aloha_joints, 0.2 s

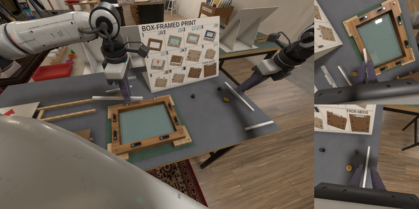R joints 98 20 -103 50 -73 69 -13, 679 -153 61, 24 20 -95, 65 -76 0, 30. L joints 95 66 -84 121 -83 98 -8, 378 282 82, 1 1 -100, -90 -44 -1, 8. Torso joints 307. Base. Camera 139 34 421, 58 28 -77, 44 -90 0
[1.661, 1.147, -1.467, 2.114, -1.449, 1.713, -0.142, 0.06, 1.712, 0.353, -1.806, 0.869, -1.281, 1.210, -0.229, 0.23, 0.307, 0.000, 0.000, 0.000]

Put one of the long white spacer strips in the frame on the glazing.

[1.646, 1.081, -1.460, 2.190, -1.430, 1.695, 0.002, 0.05, 1.713, 0.353, -1.806, 0.871, -1.281, 1.209, -0.227, 0.23, 0.307, 0.000, 0.000, 0.000]
